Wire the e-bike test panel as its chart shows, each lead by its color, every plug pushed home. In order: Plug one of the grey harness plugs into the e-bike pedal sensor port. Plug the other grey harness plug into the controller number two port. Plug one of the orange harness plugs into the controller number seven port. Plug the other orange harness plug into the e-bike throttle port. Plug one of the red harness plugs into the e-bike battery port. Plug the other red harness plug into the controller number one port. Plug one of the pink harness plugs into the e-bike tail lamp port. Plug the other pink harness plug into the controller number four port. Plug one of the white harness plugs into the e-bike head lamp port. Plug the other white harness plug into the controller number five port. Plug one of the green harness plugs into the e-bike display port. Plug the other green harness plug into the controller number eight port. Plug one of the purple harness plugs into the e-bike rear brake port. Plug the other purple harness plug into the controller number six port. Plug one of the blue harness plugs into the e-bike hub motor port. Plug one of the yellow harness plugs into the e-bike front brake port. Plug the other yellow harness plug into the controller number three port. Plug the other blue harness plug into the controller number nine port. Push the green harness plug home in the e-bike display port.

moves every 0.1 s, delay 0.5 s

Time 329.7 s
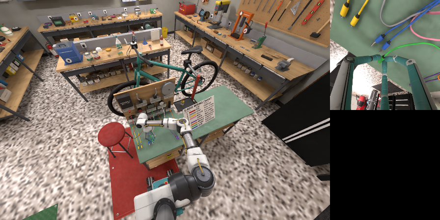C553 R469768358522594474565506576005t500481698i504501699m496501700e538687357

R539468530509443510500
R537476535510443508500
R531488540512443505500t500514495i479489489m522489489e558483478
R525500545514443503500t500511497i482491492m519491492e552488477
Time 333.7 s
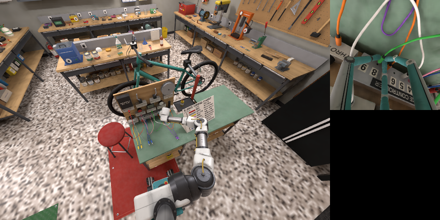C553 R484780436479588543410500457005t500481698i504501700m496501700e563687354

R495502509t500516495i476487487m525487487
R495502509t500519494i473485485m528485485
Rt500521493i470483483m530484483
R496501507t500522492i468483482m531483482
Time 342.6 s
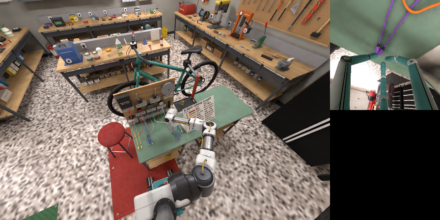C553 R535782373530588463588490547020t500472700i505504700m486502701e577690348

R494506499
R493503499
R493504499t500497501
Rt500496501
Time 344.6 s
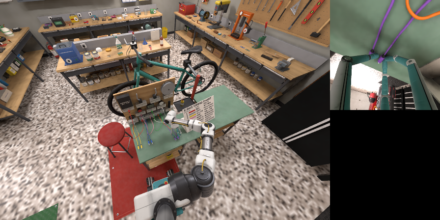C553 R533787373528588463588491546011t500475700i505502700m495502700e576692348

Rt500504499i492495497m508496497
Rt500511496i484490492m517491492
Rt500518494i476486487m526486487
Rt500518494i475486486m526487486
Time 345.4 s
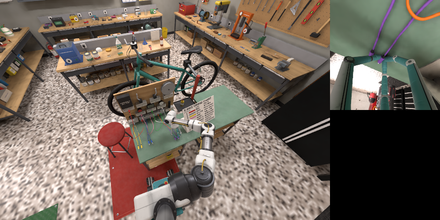C553 R534788373528588463588491546005t500481698i503501699m495501700e576693349

R501503502
R501502502
R500501502
R500500501
R499499501
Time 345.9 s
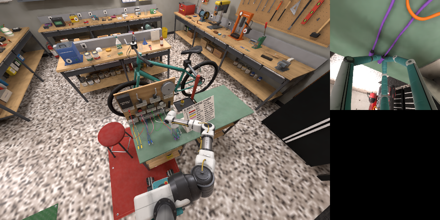C553 R534788373528588463588491546005t500481698i503501699m496501699e576693349

R497494500t500511498i482490492m519491492e516489497
R493489499500499500500
R485486495499498500500t500511497
R479487490499497501500
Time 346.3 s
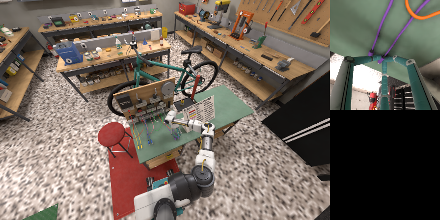C553 R534788373529588463588491546004t500481698i503501699m496501699e576693348

R478492490
R483499492
R490506496499499500500
R495510499
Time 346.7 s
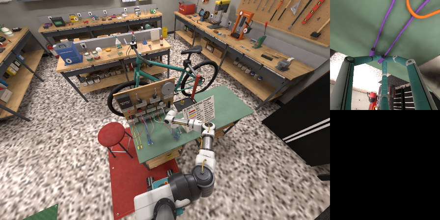C553 R531784371529588463588491547005t500481699i504501700m496501700e576691348

hold
hold
hold
hold
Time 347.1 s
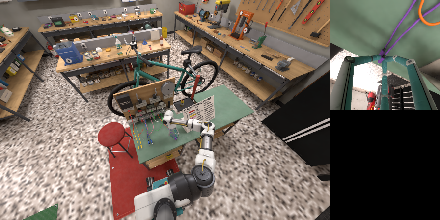C553 R526782368529588463587492549005t500481698i504502700m496501700e574691349

R499503502t500508498i486492493m514493493
Rt500505499i489494495m511495495
R499504501t500503499i491495496m509496496
R499504501t500503499i493496497m508497497
R499505501t500502499i494497497m507498497
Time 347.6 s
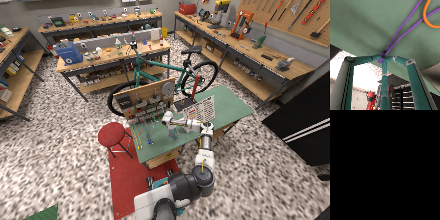C553 R526784368529588463587492549005t500481698i504502700m496501700e574692349

R499505501
hold
Rt500502500i494497498m507498498
Rm506498498
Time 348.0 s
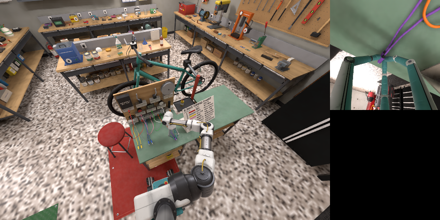C553 R526785368529588463587492549007t500480699i504502700m495501700e574692349

Ri495498498
hold
Rt500502500
Rt500506499i490495496m511495496
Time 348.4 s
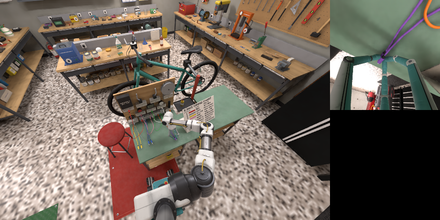C553 R526785368529588463587492549007t500479699i504502699m495501700e574692349

R499502501t500513496i482490492m518491492
R499500501t500513496m519490491
R499499501
R499495502
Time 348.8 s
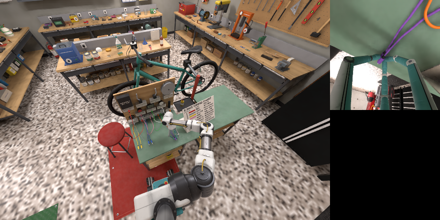C553 R526785368529588463587492549008t500479699i504502700m495502700e574692349

R498491502
R498482502499498499500
R496471501497495497500
R495458500495492496500e506471508
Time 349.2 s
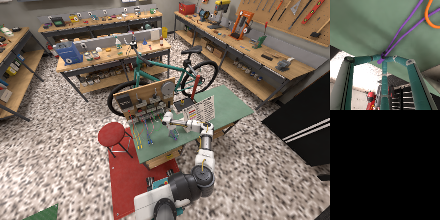C553 R526785368529588463587492549006t500480699i503501699m495501700e574692349

R493446499493490494500e499455515
R493439499491489493500e496443517
R492435499491488493500t500513496i481490491m520490491e491436517
R492432499491486496500t500515495i479488489m522489489e493428513
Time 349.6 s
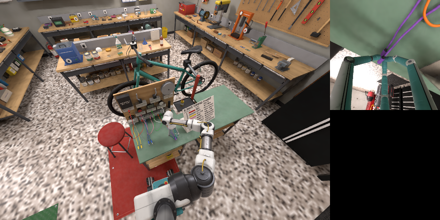C553 R526777368532587463585491552006t500480699i503501699m495501700e574690349

R492430500491483502500t500513497i481490491m520490491
R492426500492478509500
R493423500493472517500t500511497i482490492m519490492
R493420501495467521500t500514496i480489490m521489490e528403480
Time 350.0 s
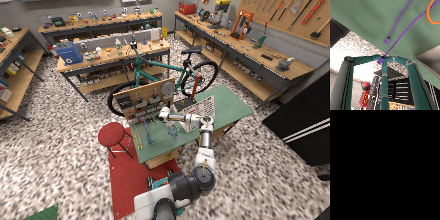C553 R525759367542582460578491562005t500480699i503501699m495501700e569674356

R492419501496464523500t500516494i477488488m523488488e528398474
R491416501497462522500t500518494i475486487m526487487e531405468
R490413500498460522500t500517494e536426463
R491419499499460520500e537452465
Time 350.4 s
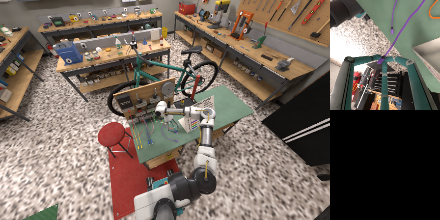C553 R523734366544582464560502580005t500481699i503501700m496501700e570657357

R492419502500460518500e534455463
R488425506502456516500e530464467
R483434513504452515500e526476473
R474458523506448514500t500514496i479488489m522488489e520493485
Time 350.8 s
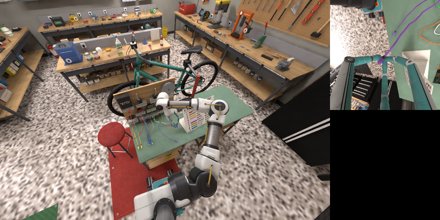C553 R520706367534592479518516597005t500481698i503502700m496502700e576628351

R466489536508447512500t500516495i476487487m524487487e514508496
R461518546510449509500i475486487m525486487e509518504
R458536550511453506500e506526509
R458544551513456504500e505532511
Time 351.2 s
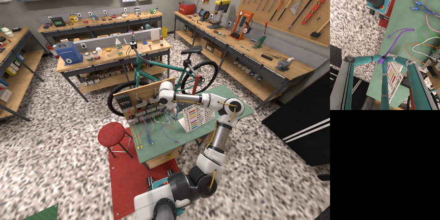C553 R514678371519598498458510590005t500482698i503502700m496502700e582616343

R459547551514457503500
R461550550515458501500
R464551549516459500500
R468553548517461498500
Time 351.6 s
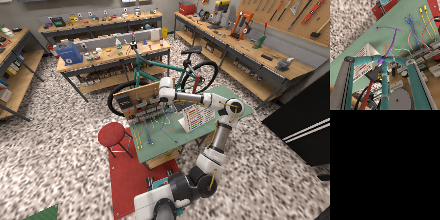C553 R501683386504599516414496551005t500481698i503502700m496501700e580621345

R472554547518462497500e509529503
R476550545518467496500e510525501
R479542541516472496500e509520500
R481532536511481497500e504516501
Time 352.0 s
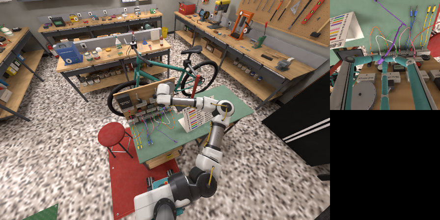C553 R488699404492595531401490504005t500481698i503502700m496501700e577633351

R483522534506489499500e498508502
R485515531503496500500
R487510528t500511497i482490491m518490491
R491506521
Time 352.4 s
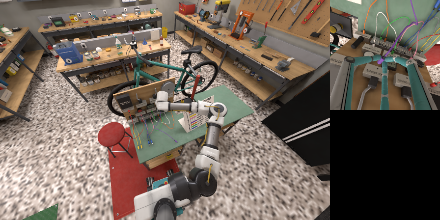C553 R479714419482588544406498465005t500481698i503502700m496501700e574643355

hold
hold
hold
R498502502
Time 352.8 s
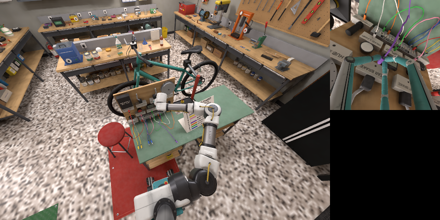C553 R475718428479587545409500459005t500481698i503502700m496502700e568646357

hold
R498502502
hold
hold
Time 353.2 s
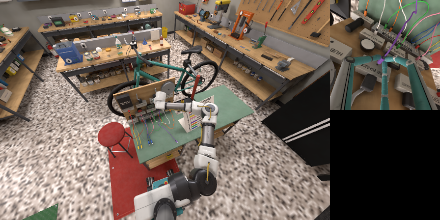C553 R474719430479586546409500460005t500481699i503502700m496501700e567647358

hold
hold
hold
hold
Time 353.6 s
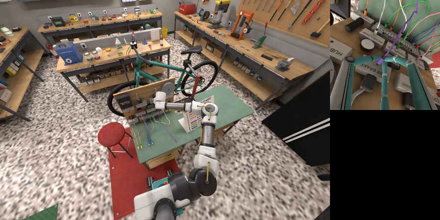C553 R474719430479586546409500460005t500481699i503502700m496501700e567647358

R498502505496498498500t500513496i480489490m521489490
R497502508493496496500t500515495i478488488m523488488
R496501510493496496500
R495501509i477487488
R496501509
R496501508
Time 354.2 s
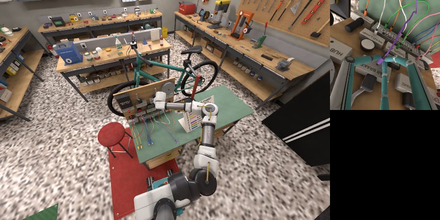C553 R474719430479587545409500459005t500481698i503502700m496501700e566647358

R496501508
R496501509t500516495i476487488m524487488
R496501508t500519493i473485485m527485485
Rt500521492i470484483m529483483
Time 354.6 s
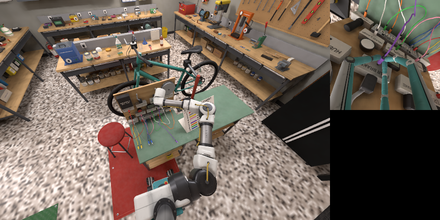C553 R473719433481590539410500456005t500481698i503501699m496501700e562646359

Rt500522492i468483482m530483482
R497502503
hold
hold
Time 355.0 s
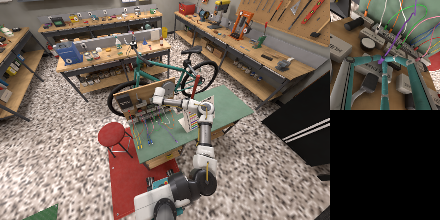C553 R473719434481590539410500456004t500482698i504501700m497502699e560646360

hold
R497501503t500524491i465481479m533481480
R496500503t500526490i463480477m535480478
R495500505t500527490m536479478
